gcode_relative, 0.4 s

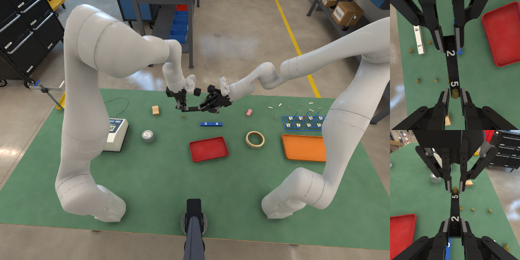R 495 -59 145, 8 76 -65, 99 -2 11, 19. L 497 44 153, 10 -13 -99, -98 13 -12, 21. Camera -89 -1 814, 55 -1 -83, -2 -100 0

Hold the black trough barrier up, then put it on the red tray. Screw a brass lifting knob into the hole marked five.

T1 G91 G1 X0.0 Y-0.1 Z0.0 A0.0 B0.0 C0.0 S0.0
T2 G91 G1 X-0.6 Y0.2 Z-1.2 A-1.9 B4.8 C31.2 S20.9
